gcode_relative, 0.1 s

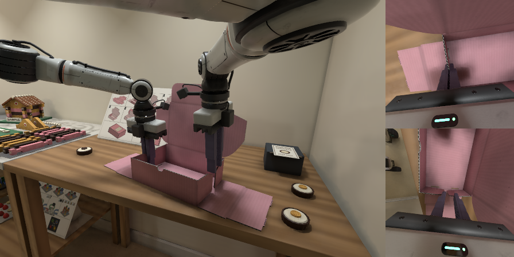R 621 -182 83, 16 0 -99, 99 1 16, 26. L 609 51 16, 11 0 -99, 2 -100 0, 2. Base. Camera 181 -379 301, 83 51 -24, 53 -84 4

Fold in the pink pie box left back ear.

T1 G91 G1 X-1.1 Y-5.7 Z2.3 A0.1 B0.0 C-3.0 S22.8
T2 G91 G1 X0.3 Y4.4 Z0.0 A0.0 B0.0 C0.0 S0.2
